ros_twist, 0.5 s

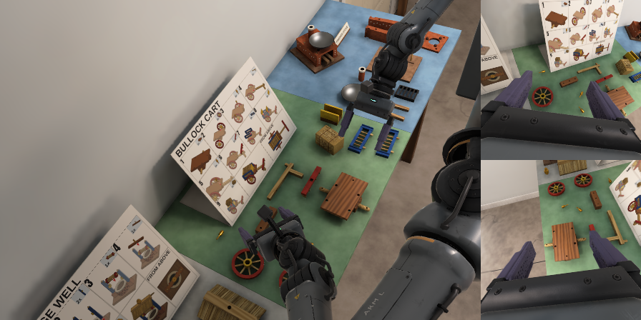R 329 -144 201, 3 77 -64, 100 -4 0, 94. L 413 233 267, 70 -44 -57, -53 -85 0, 94. Base. Camera 76 681 1234, 39 -48 -79, -85 -51 -12

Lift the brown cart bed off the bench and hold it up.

right_twist: {linear: {x: 0.000, y: 0.000, z: -0.027}, angular: {x: 0.00, y: 0.00, z: 0.00}}
right_gripper: {position: 0.094}
left_twist: {linear: {x: 0.000, y: 0.000, z: -0.028}, angular: {x: 0.00, y: 0.00, z: 0.00}}
left_gripper: {position: 0.094}
cmd_vel: {linear: {x: 0.000, y: 0.000}, angular: {z: 0.000}}
